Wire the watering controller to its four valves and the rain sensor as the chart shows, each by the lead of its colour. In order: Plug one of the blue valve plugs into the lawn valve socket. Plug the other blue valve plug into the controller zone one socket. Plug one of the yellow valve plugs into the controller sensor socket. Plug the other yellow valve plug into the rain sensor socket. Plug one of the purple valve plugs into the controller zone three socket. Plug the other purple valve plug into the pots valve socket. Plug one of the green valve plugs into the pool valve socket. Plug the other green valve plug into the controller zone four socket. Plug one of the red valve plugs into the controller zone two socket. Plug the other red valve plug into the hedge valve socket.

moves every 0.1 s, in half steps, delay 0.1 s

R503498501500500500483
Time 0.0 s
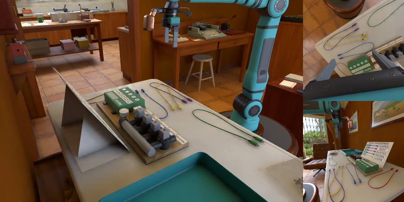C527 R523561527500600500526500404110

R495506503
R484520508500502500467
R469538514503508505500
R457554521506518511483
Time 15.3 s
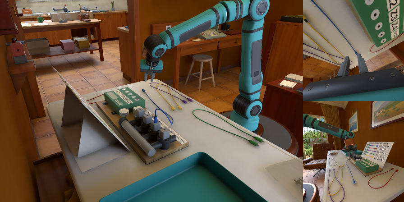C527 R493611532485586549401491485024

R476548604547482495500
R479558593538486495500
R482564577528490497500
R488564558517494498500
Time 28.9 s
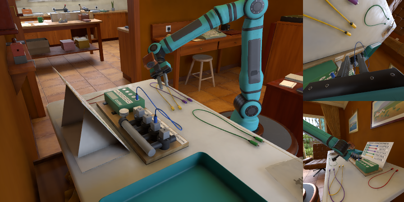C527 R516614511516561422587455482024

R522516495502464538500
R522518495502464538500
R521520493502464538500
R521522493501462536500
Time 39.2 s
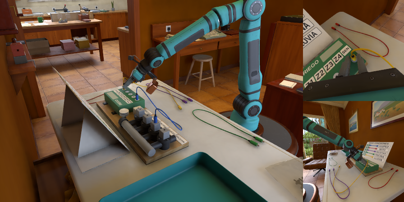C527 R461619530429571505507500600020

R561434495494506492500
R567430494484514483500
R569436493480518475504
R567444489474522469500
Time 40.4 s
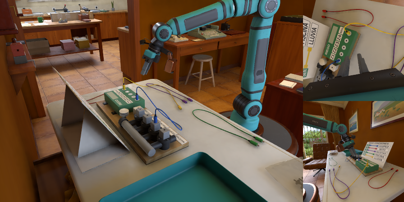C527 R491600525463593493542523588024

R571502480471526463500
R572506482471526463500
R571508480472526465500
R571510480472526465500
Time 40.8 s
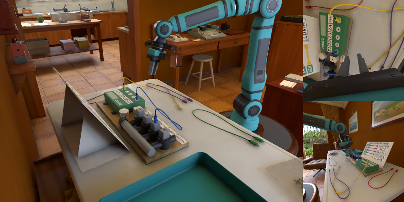C527 R503600522482597481560526576024

R571514480472526465500
R569516481472526465500
R569518481470526466500
R567518480470526466500
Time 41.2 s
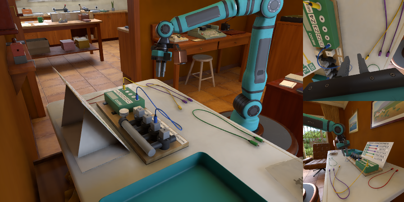C527 R512602519494595470573524564024

R566522478470526466500
R561526479472526465500
R559534480472526465500
R555540480472524465500
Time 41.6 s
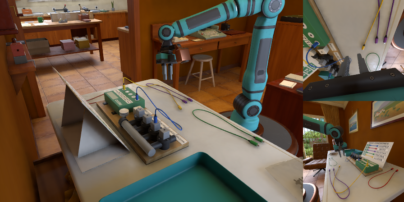C527 R522606516506590456585519550024

R550546480470524466500
R544552481470524466500
R538558482470526466500
R533566482476522472500
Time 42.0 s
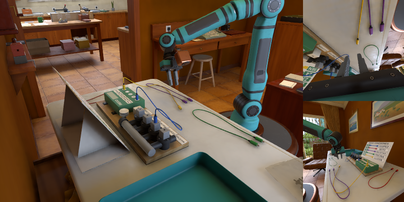C527 R530615512516578440594507534024

R527570483481516478500
R519564485
R512554489
R507534492498502496500
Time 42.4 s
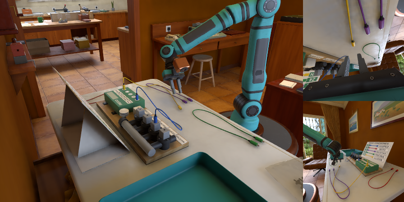C527 R533624510518572433596501527024

hold
R502506499
hold
hold
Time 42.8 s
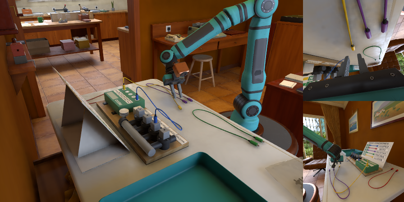C527 R534628509519571432597500526024

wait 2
R506512486501502502500
R510528472501504502500
R513546466501506502500
R511554469500506500500
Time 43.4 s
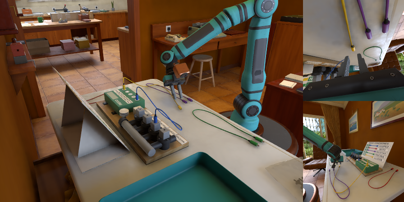C527 R535630507518571432597500525024

R509550479
R505540488
R504524495
hold
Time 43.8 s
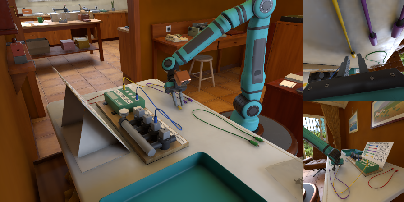C527 R536639504516571432597500523024

hold
R502500499501502502476
hold
hold
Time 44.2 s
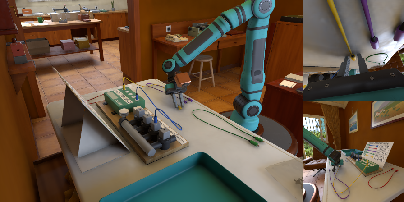C527 R536639504516571432597500523015

R500498500500500500500
hold
hold
hold
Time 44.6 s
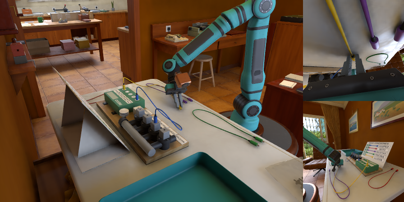C527 R536639504516572432597500522012

R499474498501498502500
R495452496505496504500
R493432495512490514500
R492428493521484523500
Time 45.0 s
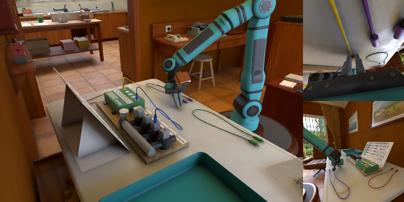C527 R535636503516572433597501524012

R491430491528478531500
R488436490531476533500
R484440488531474533500
R482442487531474533500
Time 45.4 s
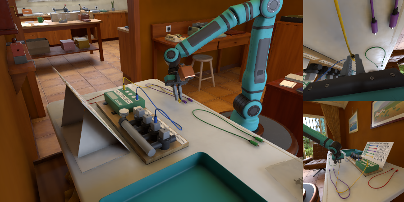C527 R533625502511583446593511535012

R478444485531476533500
R474448482532476535500
R471452479534476534500
R467456477532474535500
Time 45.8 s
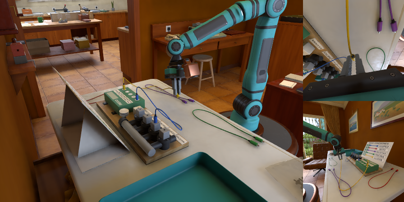C527 R530617500501592462584520550012

R463460474532474535500
R461466473532474535500
R459472470532476535500
R456476469532476535500
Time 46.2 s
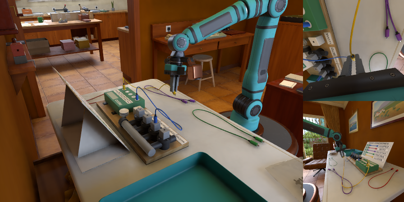C527 R524612496488597478572524565012

R453482468532476535500
R453486466534474534500
R453490466533474532500
R452492465531474533500
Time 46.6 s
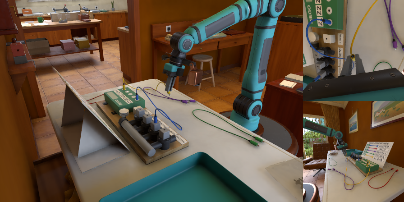C527 R516609490470595494556522580012

R451494467532474535500
R449496468532474535500
R449500468532474535500
R448504471532476535500
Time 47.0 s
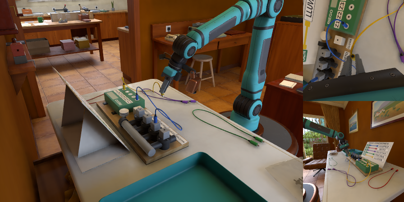C527 R509609485456590504543517589012

R449506473532476535500
R447510474532474535500
R443518474530476531500
R439526476526478527500
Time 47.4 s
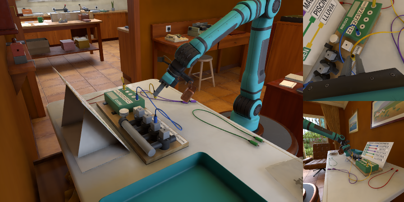C527 R500610481439578512528507596012

R444530480518486520500
R454530486
R471520493
hold
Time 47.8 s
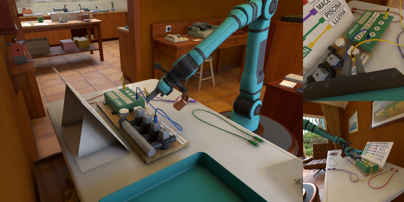C527 R492615478430570514520501598012

hold
hold
hold
hold
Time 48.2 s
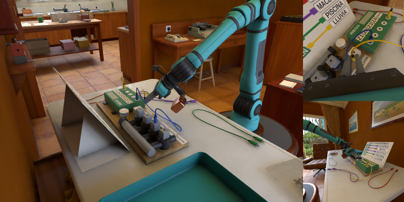C527 R490616477430570514520501598012

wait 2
R499496503
R489498506
R477498508503498501500
R464502510
R461504512
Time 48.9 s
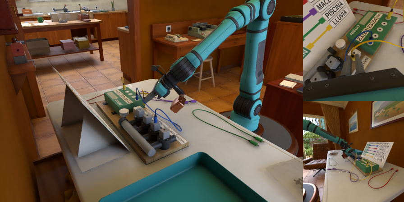C527 R488617478430570514519500598012

R464508510
R473510510
R483514507
R493514504
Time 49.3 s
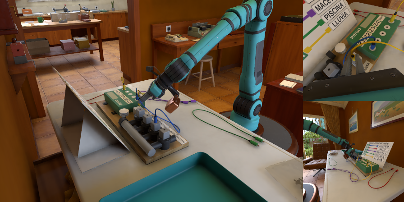C527 R483618479430570514519499598012

R498514501
R501514502
R501516502
R501520502
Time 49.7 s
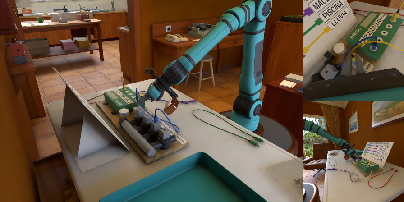C527 R482621479429569514519499598012

R501526502
R501528502
R501528502
hold
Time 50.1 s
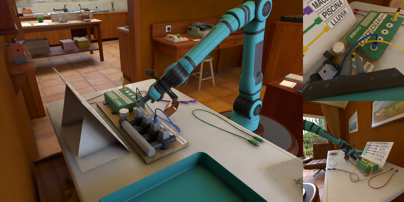C527 R482622479429568514519500598012

hold
hold
R499506503
R499496503
R499494503
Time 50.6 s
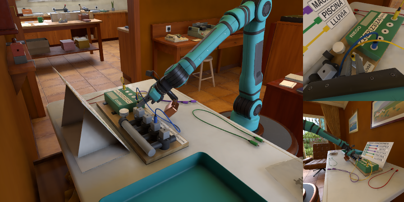C527 R482622479428568514519500598012

hold
hold
hold
R501494502500500500510
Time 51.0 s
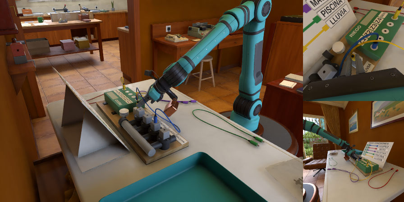C527 R482622479430570514519499598012

R501494502500500500508
hold
hold
R504494503
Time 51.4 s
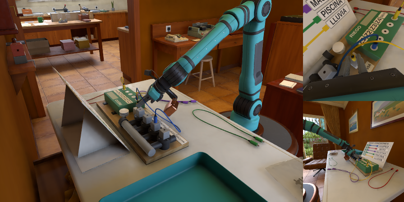C527 R482622479430570514519499598020

R515484499
R530468497
R554450496499500494500
R572436498498500488500
